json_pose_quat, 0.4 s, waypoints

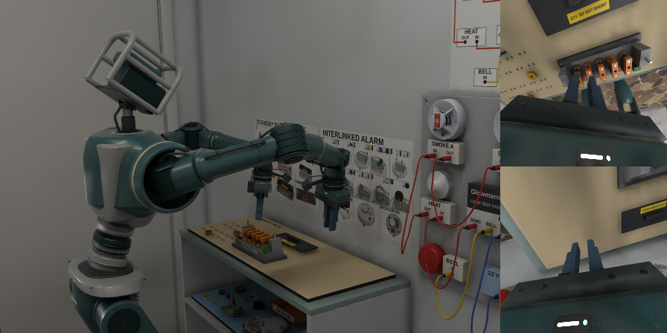R 544 -231 143, 2 16 -99, 2 99 16, 16. L 463 45 122, -14 0 -99, -51 -86 7, 17. Base. Camera -473 -1561 646, 48 85 -19, 87 -50 -3
{"right": {"position": [0.544, -0.231, 0.143], "rotation": [0.008, 0.010, 0.997, 0.081], "gripper": 0.016}, "left": {"position": [0.463, 0.045, 0.122], "rotation": [0.017, 0.961, -0.268, -0.066], "gripper": 0.017}, "base": [0.000, 0.000, 0.000]}

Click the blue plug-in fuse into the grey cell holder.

{"left": {"position": [0.506, 0.152, 0.105], "rotation": [0.010, 0.876, -0.482, -0.024]}}
